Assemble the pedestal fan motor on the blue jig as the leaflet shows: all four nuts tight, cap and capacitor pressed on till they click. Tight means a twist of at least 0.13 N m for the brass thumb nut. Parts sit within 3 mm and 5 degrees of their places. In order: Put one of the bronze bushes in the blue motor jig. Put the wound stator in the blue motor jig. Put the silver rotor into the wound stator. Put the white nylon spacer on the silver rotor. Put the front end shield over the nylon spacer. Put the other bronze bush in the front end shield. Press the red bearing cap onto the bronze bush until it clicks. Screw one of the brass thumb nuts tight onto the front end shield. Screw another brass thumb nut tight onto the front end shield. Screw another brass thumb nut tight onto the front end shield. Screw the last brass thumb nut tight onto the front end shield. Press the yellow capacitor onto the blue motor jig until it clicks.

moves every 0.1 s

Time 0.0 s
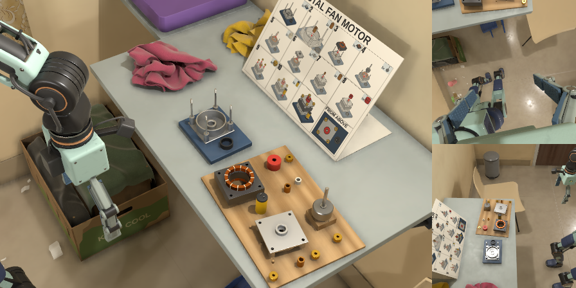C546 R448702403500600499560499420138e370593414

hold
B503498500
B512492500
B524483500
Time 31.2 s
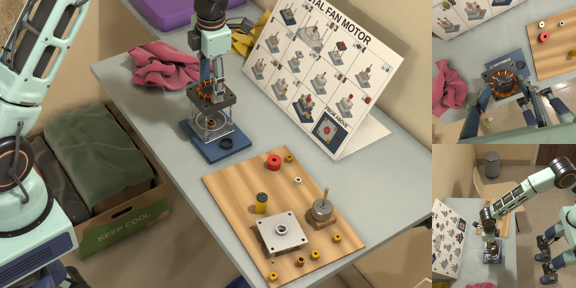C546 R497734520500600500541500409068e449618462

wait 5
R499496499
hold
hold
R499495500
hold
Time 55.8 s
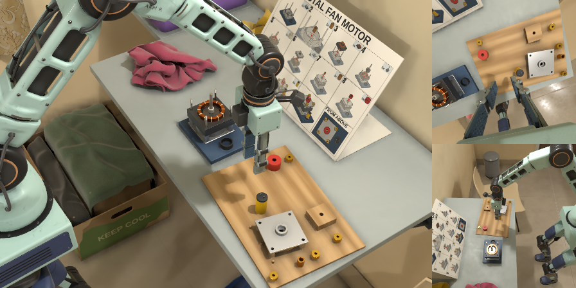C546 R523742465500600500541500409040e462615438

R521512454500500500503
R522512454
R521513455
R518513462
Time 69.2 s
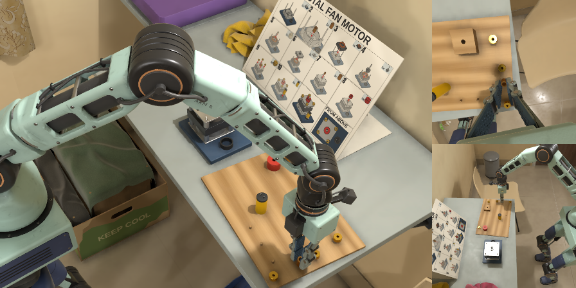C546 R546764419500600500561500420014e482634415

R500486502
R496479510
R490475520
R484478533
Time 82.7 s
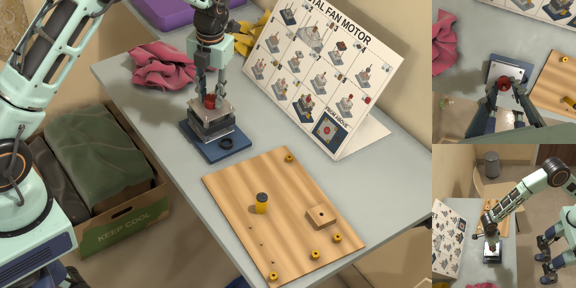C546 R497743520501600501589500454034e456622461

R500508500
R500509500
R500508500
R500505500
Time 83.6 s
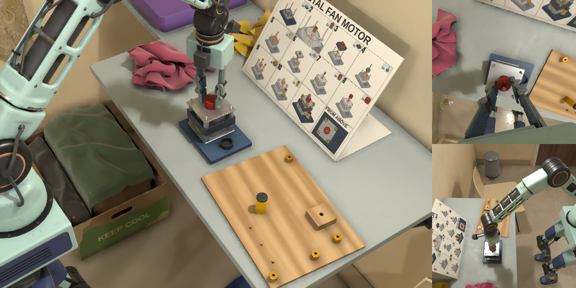C546 R497743520501600501589500454034e456622461

hold
hold
hold
hold
hold
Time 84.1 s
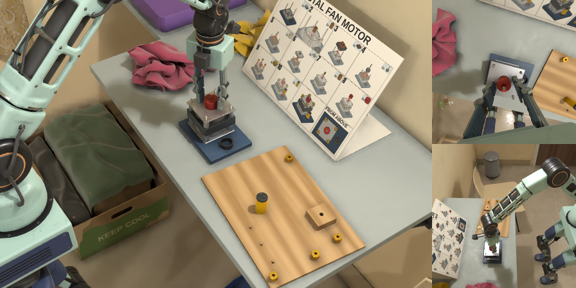C546 R497744520501600501589500454046e456622461

R500494500500499500500
R500486500500498500500
R503476498500495500500
R508470496500490500500
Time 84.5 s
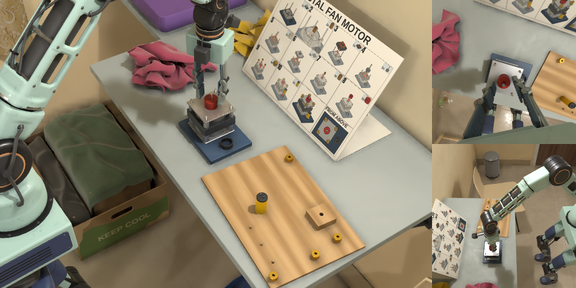C546 R497738519501600501590499457046e455619459

R517477491500486500500
R527490486500483500497
R534506481499480501500
R539517479500477500496
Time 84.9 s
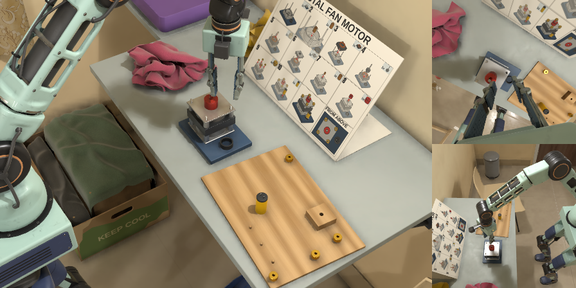C546 R508733514501600500598499481043e460620454

R540522478500476500500
R540523478500476500500
R540523478500475500500
R540523478500475499496
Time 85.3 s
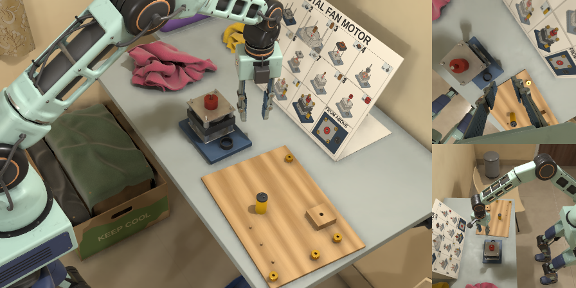C546 R525743504500600500598500519041e472630449

R539522478500477499500
R538523478500478499500
R533523482501484499500
R527521486501492499500
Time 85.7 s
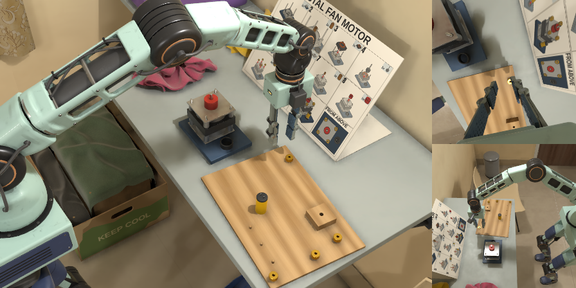C546 R542753496500600500588500548037e482643444

R516518492500497499500
R506514497
R500508500
hold
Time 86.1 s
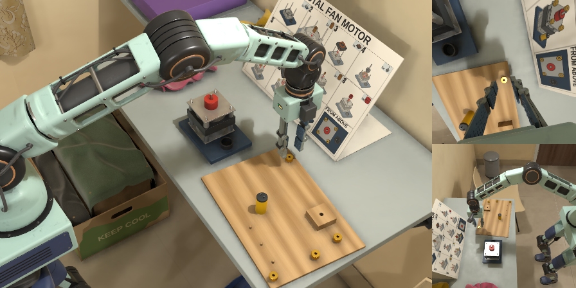C546 R546759494500600500586500550037e485648444

hold
hold
hold
R501503500
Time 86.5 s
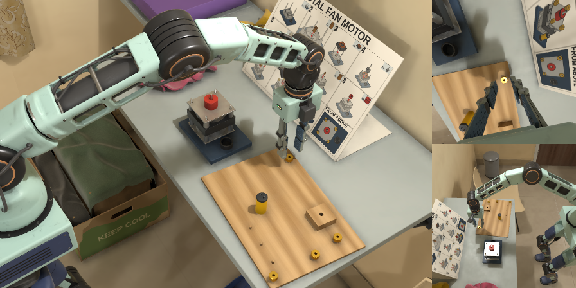C546 R546759494501600500587499550037e485648444

R501506500
R500511500
R500514500
R500513500
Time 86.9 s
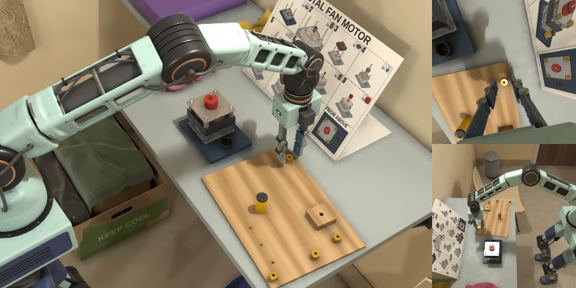C546 R546764494501600500587499550037e486650445

R500509500500500500488
R500504500
R500502501
hold
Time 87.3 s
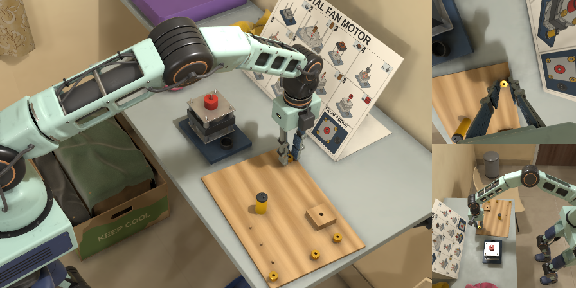C546 R546766494501600500587500550025e486652445

R500500500500500500475
hold
hold
hold
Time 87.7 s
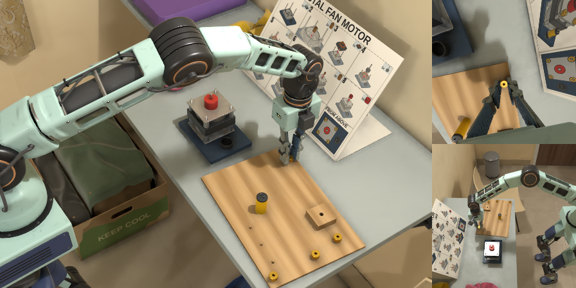C546 R546766494501600500587500550018e486652445

hold
hold
R500494500500499500500
R498487501500496500500
R489481503500485500500
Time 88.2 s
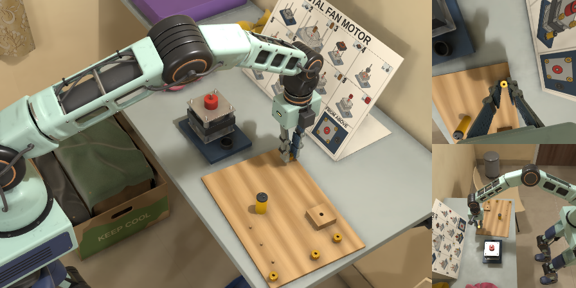C546 R546763494501600500585499552017e486650445

R479479506500472500500
R470478508500460500500e493476488
R465480510499452501500
R463482510499449501500
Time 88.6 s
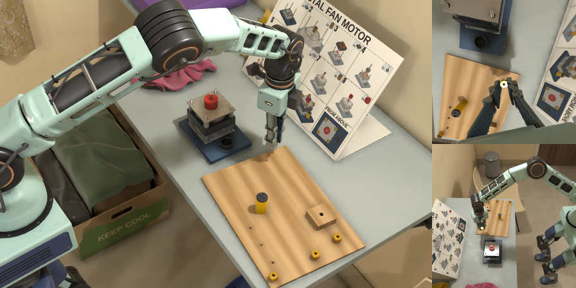C546 R534754497501600500544499590017e482640440

R463482511500449501500
R463482510500449501500
R463482510500449501500
R463482510500448501500
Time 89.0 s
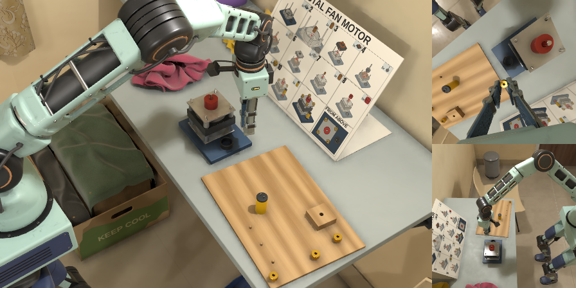C546 R517746502501600500468500595017e478631435

R462482510499448501500
R462482510499451501500
R464483510500456501500
R470488509500471501500e497495494
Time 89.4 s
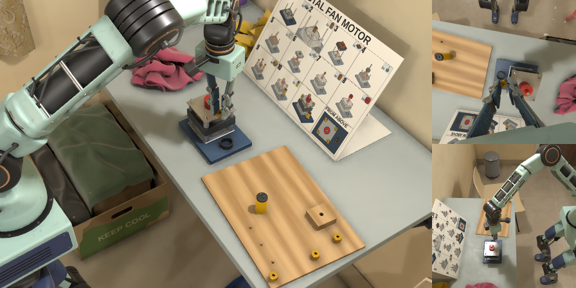C546 R501738506502600500412501548017e475626432

R477495507500486501500e502501496
R487503504500495501500e506506497
R494509501e507509498
R498508500
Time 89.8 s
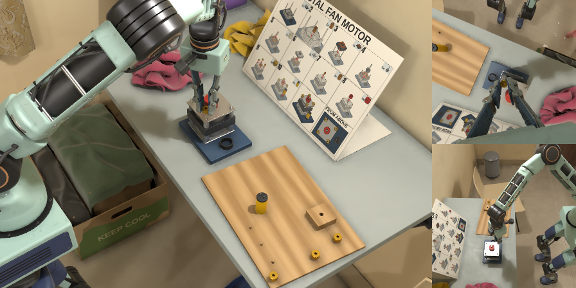C546 R494739507501600500407500536017e476627431

hold
hold
hold
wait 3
R501502501
